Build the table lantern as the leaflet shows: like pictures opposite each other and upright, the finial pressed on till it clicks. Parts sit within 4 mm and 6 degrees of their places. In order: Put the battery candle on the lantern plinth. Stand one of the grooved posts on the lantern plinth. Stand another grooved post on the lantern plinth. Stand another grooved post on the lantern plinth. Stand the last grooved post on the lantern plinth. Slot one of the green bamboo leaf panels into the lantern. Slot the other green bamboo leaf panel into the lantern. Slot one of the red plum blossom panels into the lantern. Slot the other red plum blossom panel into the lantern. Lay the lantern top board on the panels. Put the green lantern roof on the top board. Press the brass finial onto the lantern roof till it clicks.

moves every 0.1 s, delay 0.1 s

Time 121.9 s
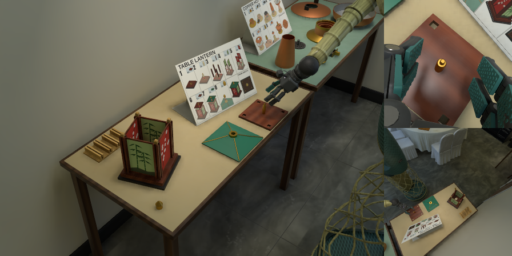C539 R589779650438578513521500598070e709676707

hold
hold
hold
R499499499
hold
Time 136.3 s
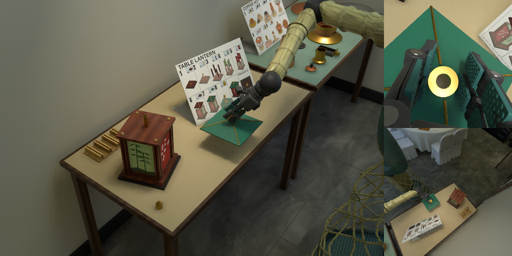C539 R537761600436576511517500598037e636688691

R476445487500495500500
R471447485500495500500e484480493
R468449484500495500500
R464453482500495501500
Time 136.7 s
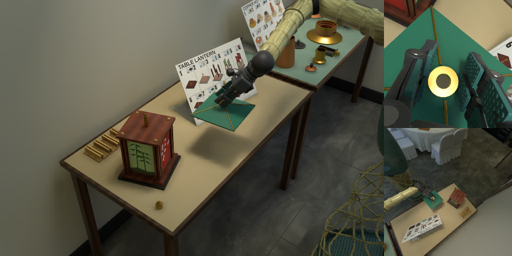C539 R525738594436577506510500600037e629678688

R462456481500495501500
R460460479500495501500
R457462479500495501500e470486477
R455466478500495500500e469488475
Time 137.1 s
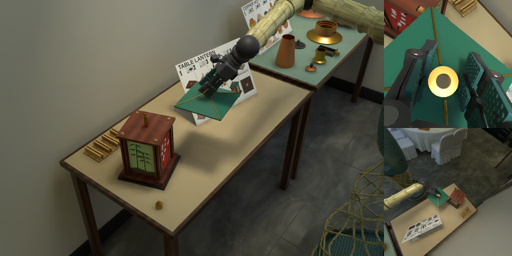C539 R507721585435576502502500600037e617670680

R453469477500495500500e468488472
R452472476500495501500
R451476475500495501500
R449480475500495501500
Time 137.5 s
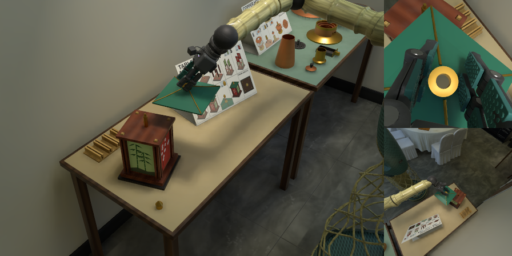C539 R486709575436577497494500600037e603665667

R448485474500495501500e468497463
R448491474500496501500e468501460
R448498475500497501500e469504458
R454509478
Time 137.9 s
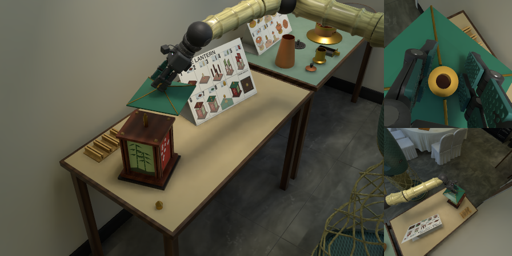C539 R462705564437577492488500599037e589664649

R463518482
R479523490
R492523496
R500514501
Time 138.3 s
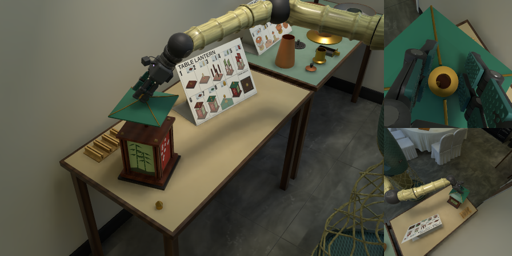C539 R451714559436576492488500599037e582668639

R501505501
hold
hold
R501505499501500500500
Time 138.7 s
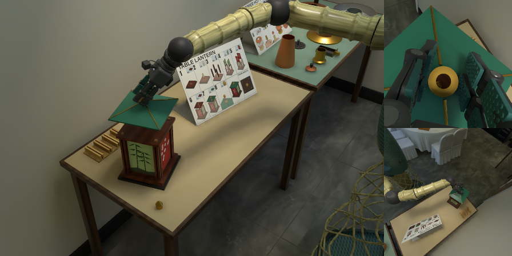C539 R451715559436576492488500599037e582669639

R500511499
R500514499501501499500
R500514500
R501514500500500500500
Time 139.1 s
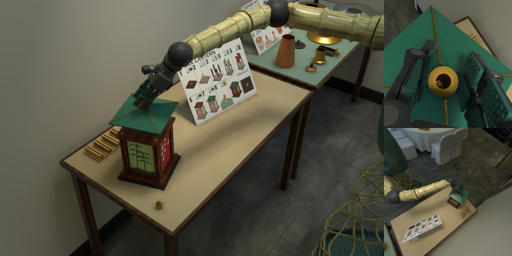C539 R451721559437577494489499599037e582671638

R501516500
R501520500
R500523499
R500521499e501514500
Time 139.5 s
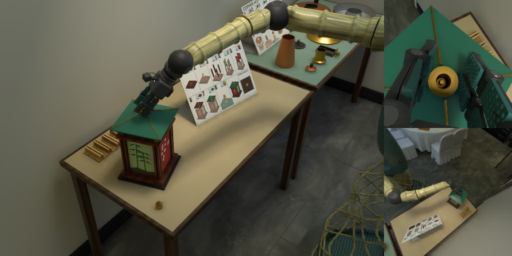C539 R451730559436577493488499599037e582675638

R501515500
R501507500
hold
hold
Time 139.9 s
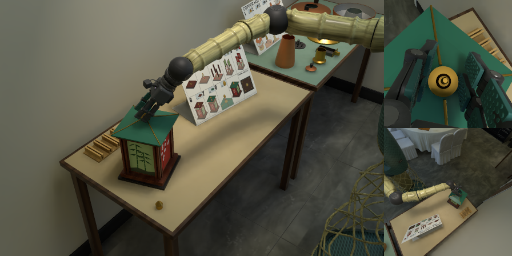C539 R451734559436577493488499599037e582678638

R500501499500500500523
hold
hold
hold
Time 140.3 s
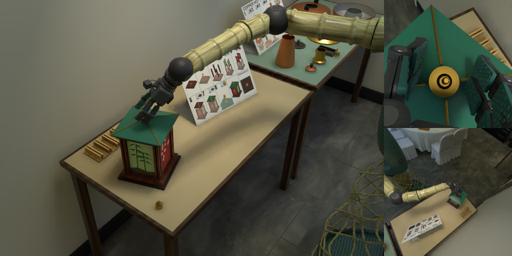C539 R451734559436577493488499599061e582678638

hold
hold
R504490500
R509480500501500500509
